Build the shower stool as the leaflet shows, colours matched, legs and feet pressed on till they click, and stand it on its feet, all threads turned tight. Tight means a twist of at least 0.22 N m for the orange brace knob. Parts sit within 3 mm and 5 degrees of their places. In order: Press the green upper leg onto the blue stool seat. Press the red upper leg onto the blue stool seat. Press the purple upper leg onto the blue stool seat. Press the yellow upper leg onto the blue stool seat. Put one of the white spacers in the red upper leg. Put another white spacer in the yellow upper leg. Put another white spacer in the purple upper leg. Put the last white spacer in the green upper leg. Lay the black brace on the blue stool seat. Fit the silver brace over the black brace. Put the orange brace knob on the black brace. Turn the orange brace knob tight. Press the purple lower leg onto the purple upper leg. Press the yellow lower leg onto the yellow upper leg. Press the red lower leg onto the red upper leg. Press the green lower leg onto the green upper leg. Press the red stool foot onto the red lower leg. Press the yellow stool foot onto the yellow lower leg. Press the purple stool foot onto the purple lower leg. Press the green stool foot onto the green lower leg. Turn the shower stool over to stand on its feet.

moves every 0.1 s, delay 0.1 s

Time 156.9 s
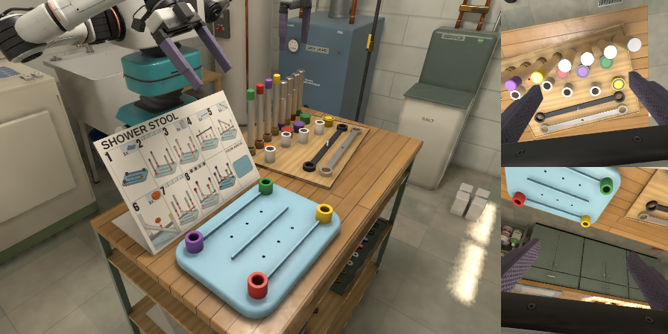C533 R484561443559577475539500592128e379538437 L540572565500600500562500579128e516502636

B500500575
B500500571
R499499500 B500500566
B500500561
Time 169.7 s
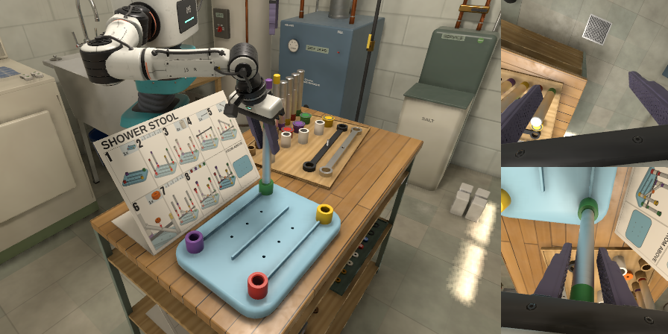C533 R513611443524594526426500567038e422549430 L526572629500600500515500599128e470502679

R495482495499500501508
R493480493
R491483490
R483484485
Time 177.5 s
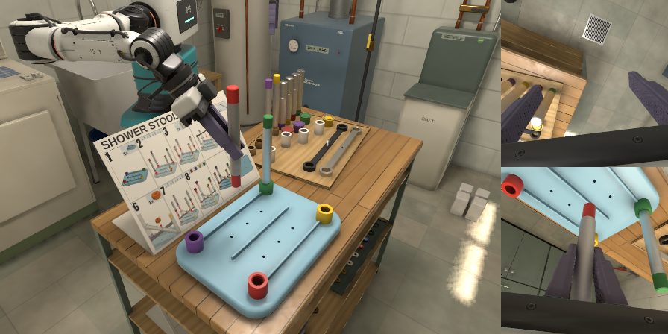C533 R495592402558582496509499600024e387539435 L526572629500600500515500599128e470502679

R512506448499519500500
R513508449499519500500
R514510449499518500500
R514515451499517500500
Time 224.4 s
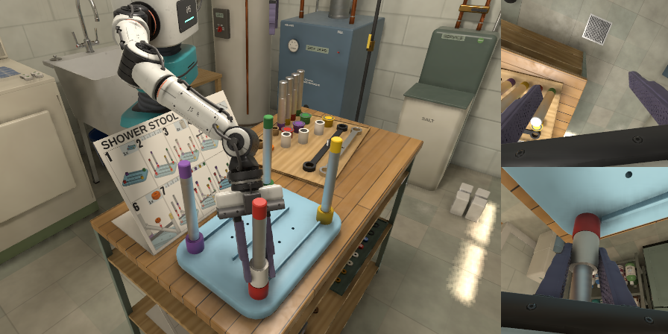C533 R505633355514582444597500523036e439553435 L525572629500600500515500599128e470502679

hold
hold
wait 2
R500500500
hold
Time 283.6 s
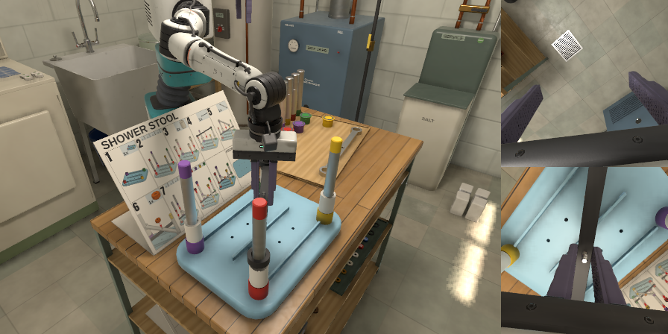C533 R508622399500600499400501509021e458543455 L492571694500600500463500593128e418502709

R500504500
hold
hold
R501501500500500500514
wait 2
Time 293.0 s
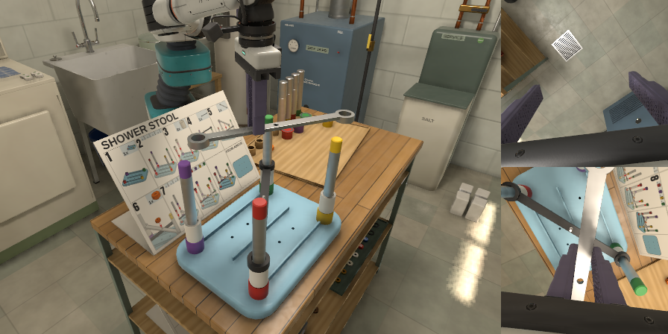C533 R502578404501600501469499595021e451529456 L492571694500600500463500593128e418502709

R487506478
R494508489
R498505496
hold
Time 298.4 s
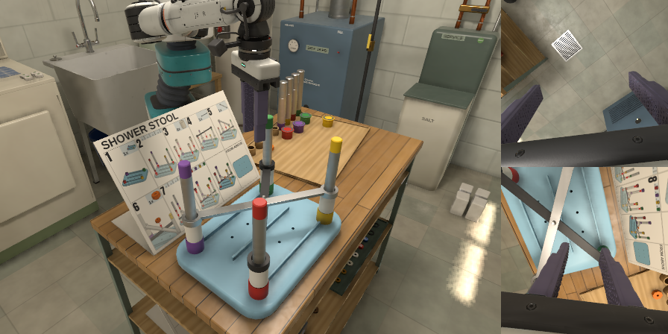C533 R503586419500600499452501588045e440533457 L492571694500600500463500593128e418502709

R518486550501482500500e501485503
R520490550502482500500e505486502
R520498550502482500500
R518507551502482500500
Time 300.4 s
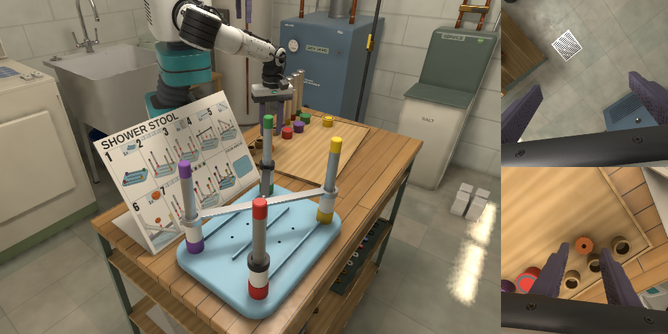C533 R518635508499600500402499478045e473538457 L492571694500600500463500593128e418502709

R500508500
R500503500
hold
hold
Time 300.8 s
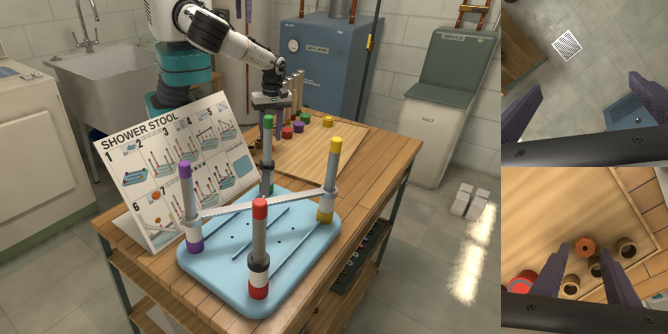C533 R518640509500600500403500478045e475539457 L492571694500600500463500593128e418502709

R499505501
R498511501500500499500
R499516501
R500518500500501500500
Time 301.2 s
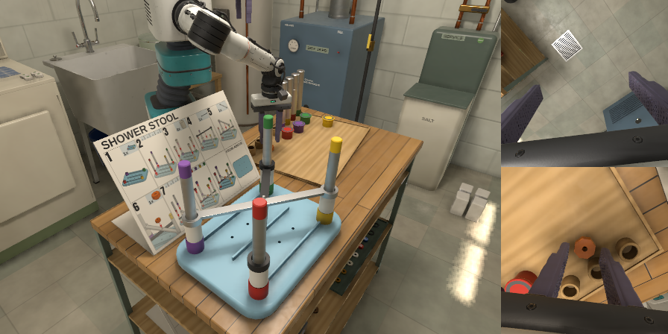C533 R518643509500600500403500478045e476539457 L492572694500600500463500593128e418502709

R500516500
R500512500
R500506500
hold
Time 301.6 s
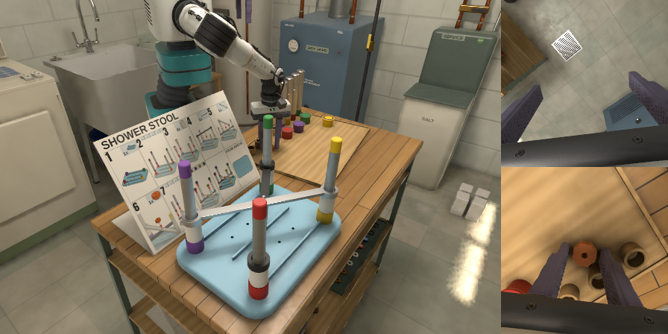C533 R518650509500600500402500478045e480541458 L492571694500600500463500593128e418502709

hold
R500500500500500500460
R500500500500500500460
R500500500500500500460
R500500500500500500465
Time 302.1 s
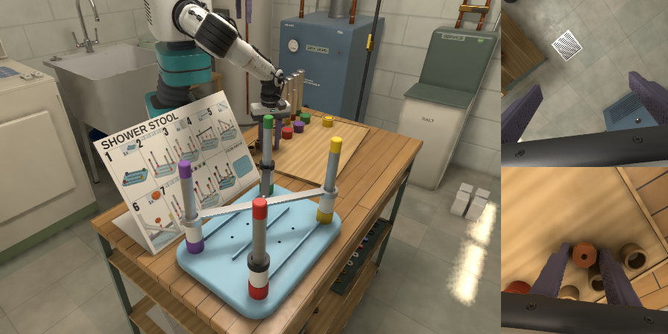C533 R517650509500600500402500478035e480542458 L492571694500600500463500593128e418502709

hold
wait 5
R500493500
R500485499
R501481492
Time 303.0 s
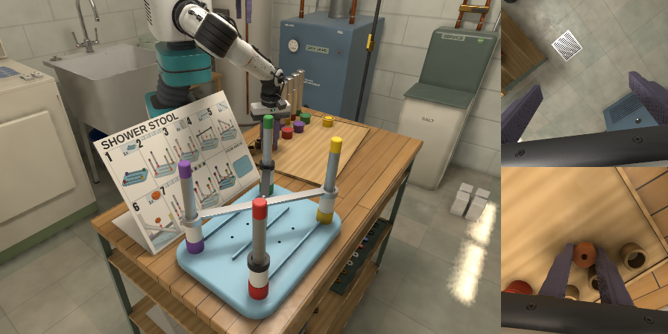C533 R517649509500600500402500478032e479541458 L492572694500600500463500593128e418502709

R501481484
R503477473
R504473463e465483495
R506471457e464486497
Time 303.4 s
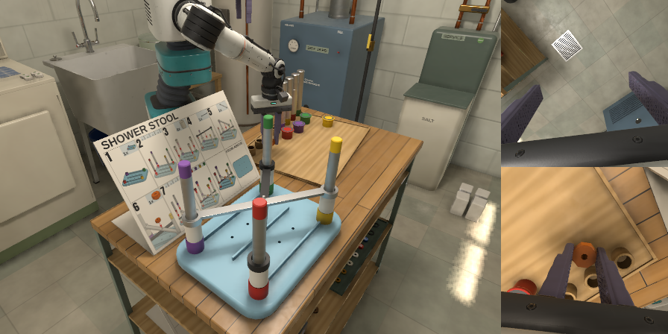C533 R518640502500600500402500478032e471535457 L492572694500600500463500593128e418502709

R507472456500499500500e469489499
R508471456
R509471456
R511470457
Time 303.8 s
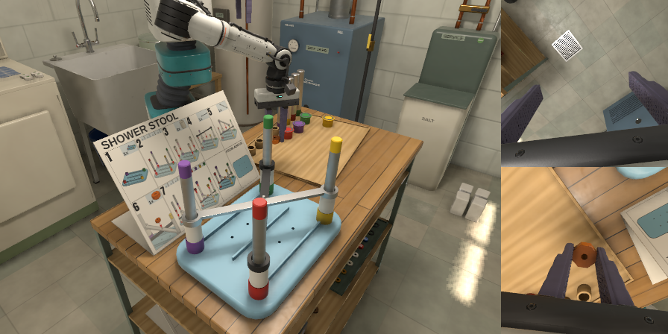C533 R521627483500600500403501478032e457530456 L492571694500600500463500593128e418502709

R512470457
R513470457
R513470458e501504499
R513470458
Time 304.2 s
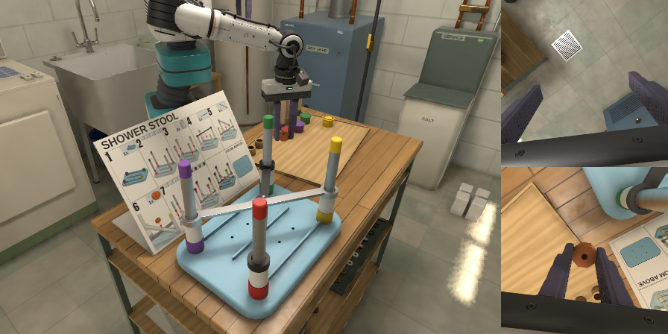C533 R526614464500600500403500478032e453528456 L492571694500600500463500593128e418502709

R512471457
R508473455
R503476453
R496483451499499500500
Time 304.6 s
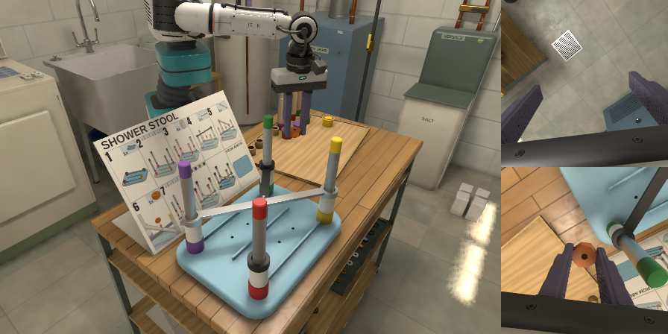C533 R531601445500600501403500477032e456530456 L492572694500600500463500593128e418502709

R489490450
R480497451
R473504454
R469511458
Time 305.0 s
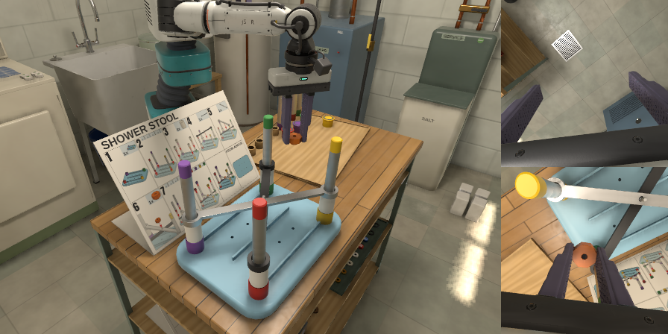C533 R526596424500600501403500476032e458530456 L492572694500600500463500593128e418502709

R468516461
R470520468
R475522475
R484520484
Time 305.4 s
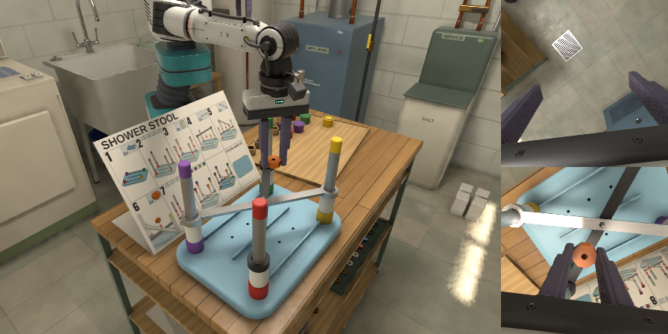C533 R512603407500600501403501477032e455532456 L492571694500600500463500593128e418502709

R493515493
R498508499
R499502500500500500500
hold
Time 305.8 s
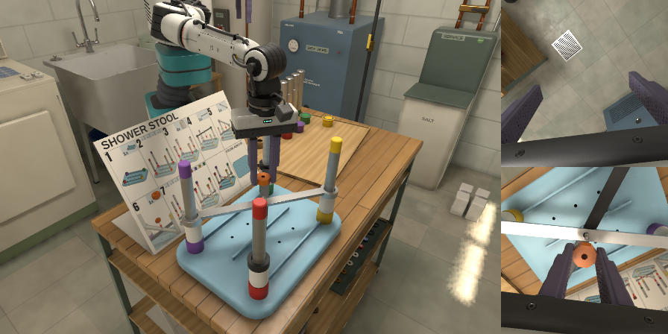C533 R508609403500600500403500476032e454534455 L492571694500600500463500593128e418502709

hold
R501502499
R501505497
R501506495
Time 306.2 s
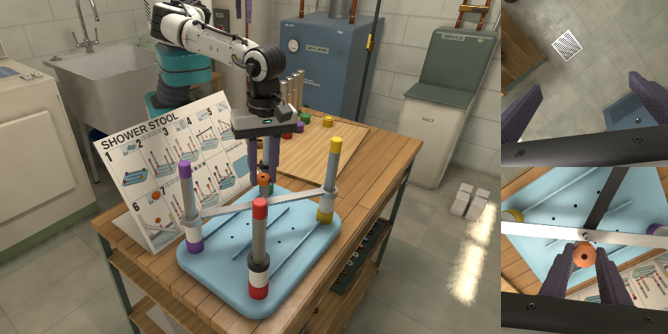C533 R508610402500600500403500477032e454535455 L492571694500600500463500593128e418502709

R501506494
R501506494
R501506495
R501506497
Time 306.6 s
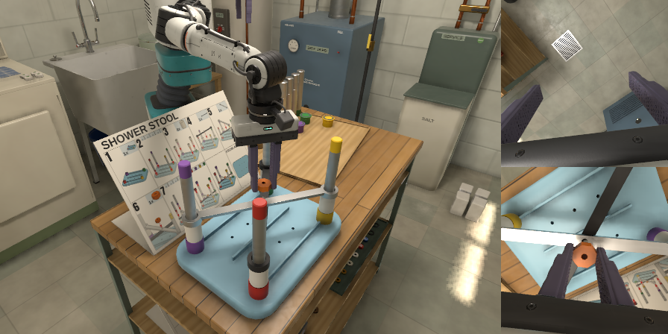C533 R508612400500600500403500477032e457536455 L492571694500600500463500593128e418502709

R501506499
R500507500
R500509500
R500510500
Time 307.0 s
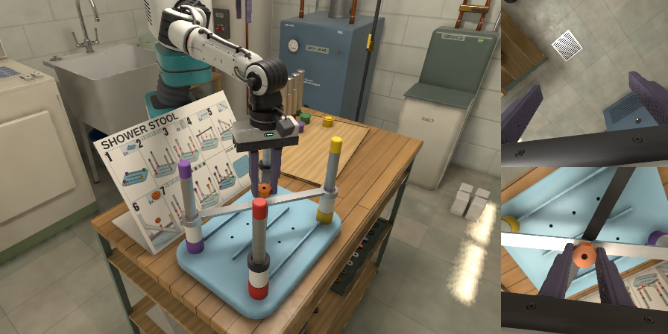C533 R508615399500600500403500477032e459538455 L492571694500600500463500593128e418502709

R500510500
R500506500
hold
hold
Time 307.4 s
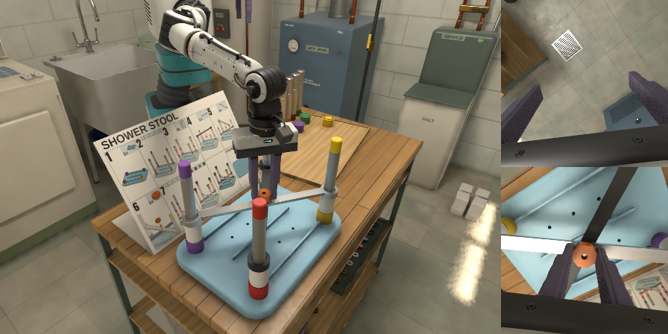C533 R508618399501600500403501477032e459539455 L492572694500600500463500593128e418502709

R500503500500513501500
R500503500500528501500
R500503500500541501500
R500503500500549501500
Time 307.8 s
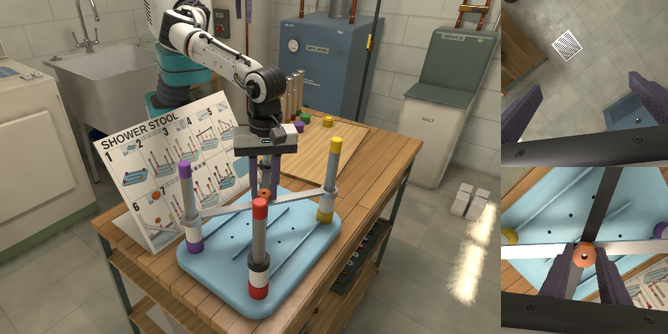C533 R508618399501600500400501497032e459539455 L492572694500600500463500593128e418502709

R500503500500553501500
R500503500500554500500
R500503500500554500500
R501503500501554500500
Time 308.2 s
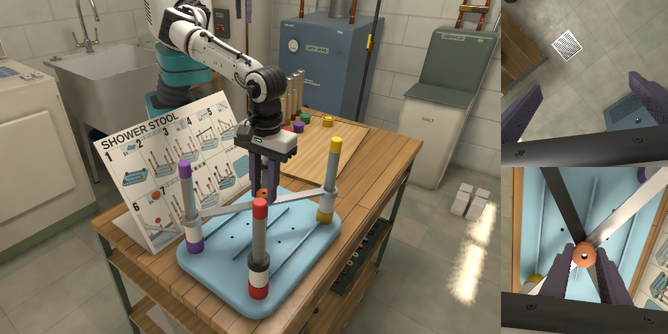C533 R508618399501600499426501567032e459537455 L492572694500600500463500593128e418502709

R501503500501554500500
R501503500501554500500
R501503500501554500500
R501503500501554500500
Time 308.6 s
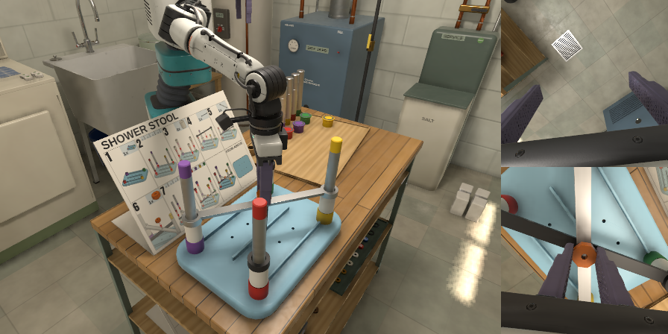C533 R508618399500600499497501600032e460536455 L492572694500600500463500593128e418502709

R501503500501554500500
R501503500501554500500
R501503500500554499500e504494500
R501503500500554499500
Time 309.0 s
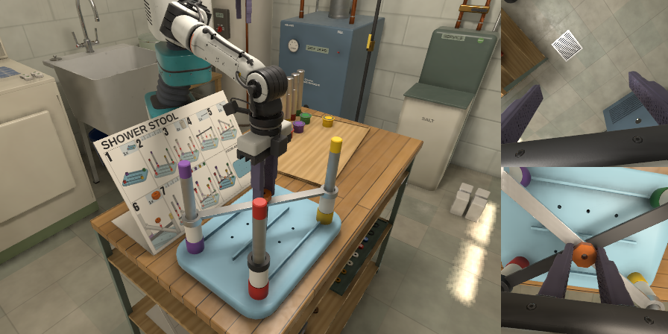C533 R508618399500600499571501571032e461535455 L492572694500600500463500593128e418502709

R500503500501553499500
R501503500500553500500
R500503500500554500500
R500503499500554499500
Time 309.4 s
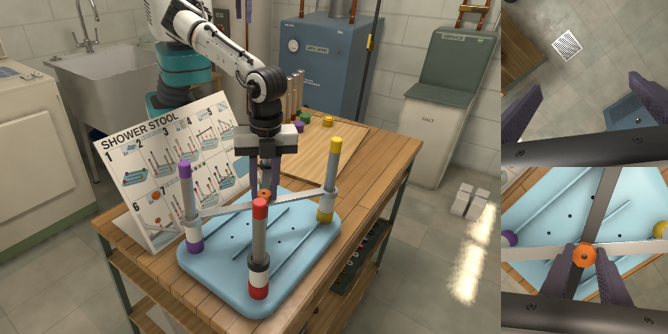C533 R508619399500600500600500498032e462533456 L492572694500600500463500593128e418502709

R500503499500554500500
R500503499500554500500
R500503500500554500500
R500503500499554500500
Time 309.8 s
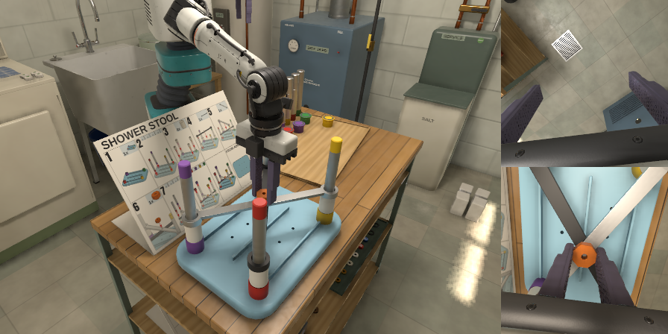C533 R508619399500600500568500426032e464531456 L492572694500600500463500593128e418502709

R500503500499554500500
R500503500500552500500
R500503500500545500500
R500503500499535500500e504494501
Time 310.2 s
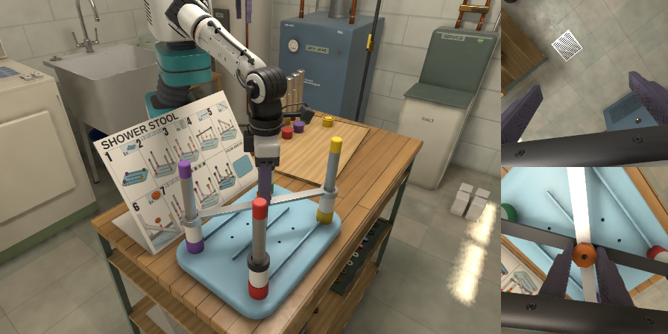C533 R508619399500600500494500400032e465530457 L492572694500600500463500593128e418502709

R500503500499519500500
hold
R500503500500501501500
hold
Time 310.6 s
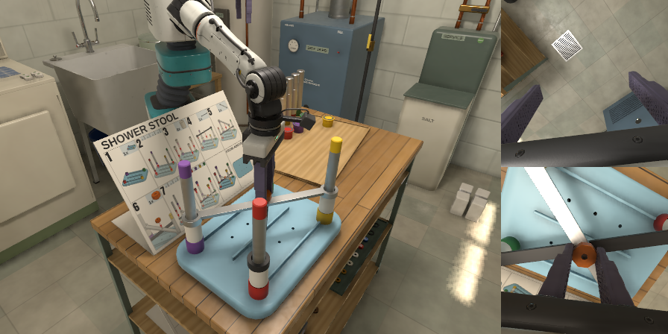C533 R508619399501600500463500407032e466528457 L492572694500600500463500593128e418502709

hold
R500501500
hold
hold
hold
R500500500
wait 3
R500500500500500500514
hold
hold
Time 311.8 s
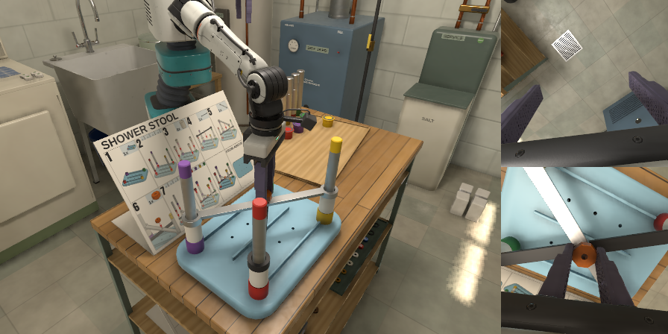C533 R508619399500600500462500407032e466528457 L492571694500600500463500593128e418502709

hold
hold
R500501500500492500500
R500502500500480500500
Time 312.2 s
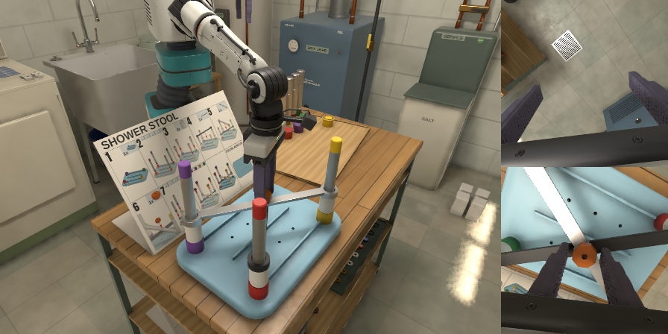C533 R508619399500600500462500407046e466528457 L492571694500600500463500593128e418502709

R500502500500467500500
R500501500500456500500
R499500500500451500500
R499500500500449500500
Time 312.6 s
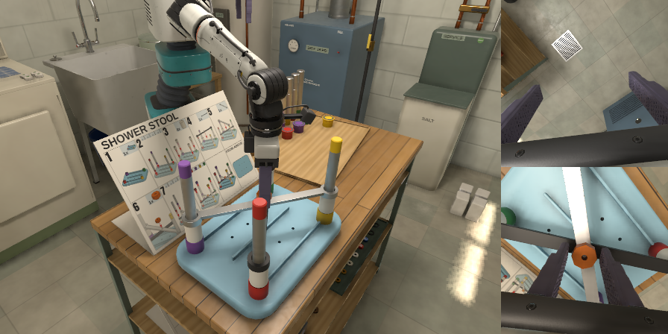C533 R508619399500600500508500400046e465530457 L492571694500600500463500593128e418502709

R500500500500449500500
R500500500500449500500
R500499500500449500500
R500499500500449500500
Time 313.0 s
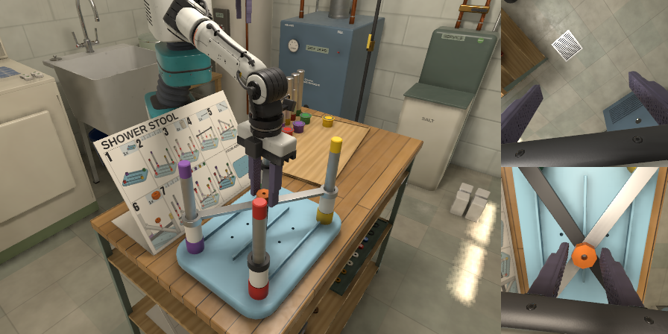C533 R508619399500600500576500434046e463532456 L492571694500600500463500593128e418502709

R500500500500449500500
R500500500500450500500
R500500500500450500500
R500500500500449500500
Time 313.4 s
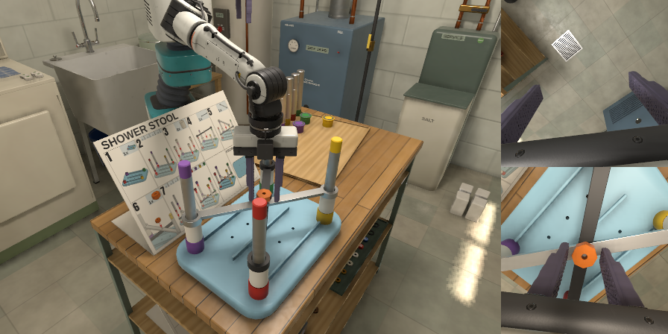C533 R508619399500600500600500506046e462533456 L492571694500600500463500593128e418502709

R500500500500449500500
R500500500500449501500
R500500500500449501500
R501500500500449500500
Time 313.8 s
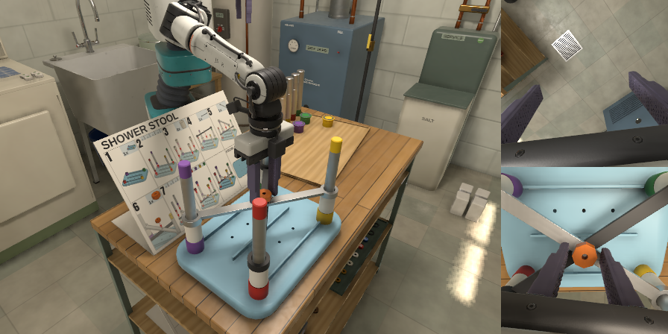C533 R508619399500600500568500574046e461535455 L492571694500600500463500593128e418502709

R500500500500449500500
R499499500500450500500
R500499500500450500500e499498501
R500500500500449500500
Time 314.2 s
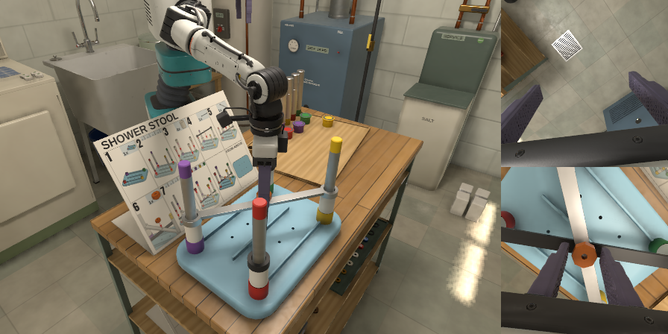C533 R508619399500600500497500600046e460537455 L492571694500600500463500593128e418502709

R500500500500449500500
R500500500500449500500
R500500500500454500500
R500500500500463500500
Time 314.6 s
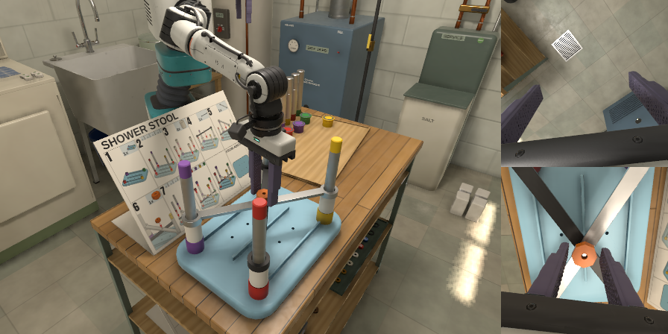C533 R508619399500600500428500569046e460537455 L492571694500600500463500593128e418502709

R500500500500476500500
hold
hold
R500500500500500499460
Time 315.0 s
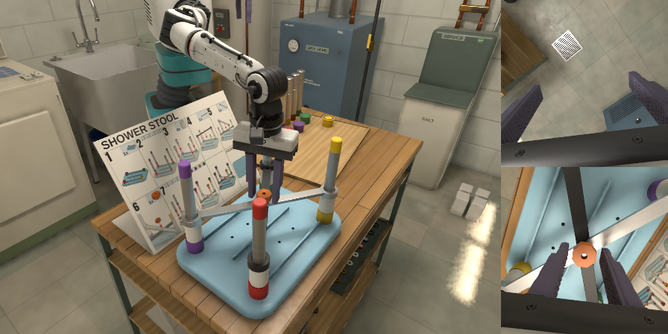C533 R508619399500600500407500538046e460538455 L492571694500600500463500593128e418502709

R500500500500500500460
R500500500500500500460
R501500500500500500460
R500500500500500500490
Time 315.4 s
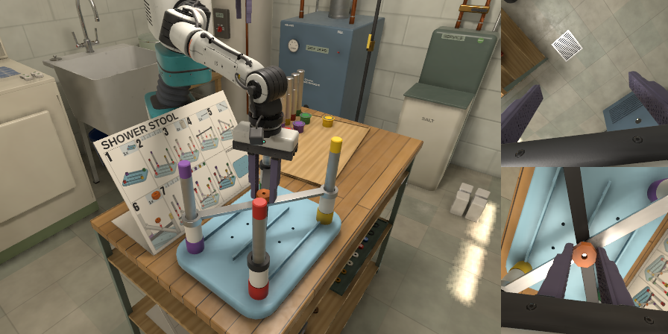C533 R508619399500600500407500538033e459538455 L492571694500600500463500593128e418502709

R500500500500508500490
R500500500500521500490
R500500500500534500500
R500500500500544500500
